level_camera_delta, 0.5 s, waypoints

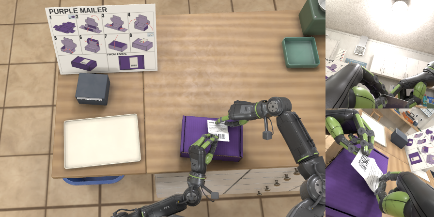R 278 1296 454, -5 100 -1, -97 -5 23, 0, tips 33 78 94, 29 110 121, 5 40 64, -10 38 59, -22 37 55. L 196 1259 379, 63 12 77, 47 73 -50, 0, tips 15 -41 124, 23 -51 125, 6 -53 124, -10 -42 60, -21 -41 54. Base. Camera 2286, 0 93 37, 100 0 0

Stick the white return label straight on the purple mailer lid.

R500512500500500500500t500500500i500500500m500500500r499500500l500500500 L500500500t500497499i500502499m500501500r500500500l500500500 B500500500
